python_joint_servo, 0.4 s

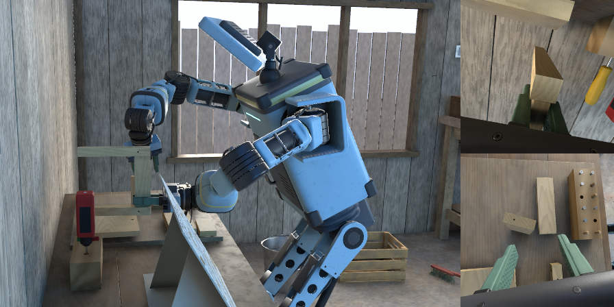R joints 130 0 -112 72 -72 102 -35, 505 -56 959, -14 -44 -89, -96 -15 23, 58. L joints 107 44 -124 123 -34 -85 -61, 551 182 934, 100 -9 1, 9 100 0, 15. Torso joints 415. Base. Camera 658 1753 1405, -23 -95 -21, -97 23 2
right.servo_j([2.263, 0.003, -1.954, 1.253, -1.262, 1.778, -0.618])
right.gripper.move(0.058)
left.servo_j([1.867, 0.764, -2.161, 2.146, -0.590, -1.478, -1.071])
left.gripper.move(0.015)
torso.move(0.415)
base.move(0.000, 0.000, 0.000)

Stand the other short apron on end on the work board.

right.servo_j([2.219, 0.064, -1.853, 1.410, -1.298, 1.688, -0.981])
left.servo_j([1.866, 0.764, -2.161, 2.145, -0.593, -1.480, -1.070])
left.gripper.move(0.000)
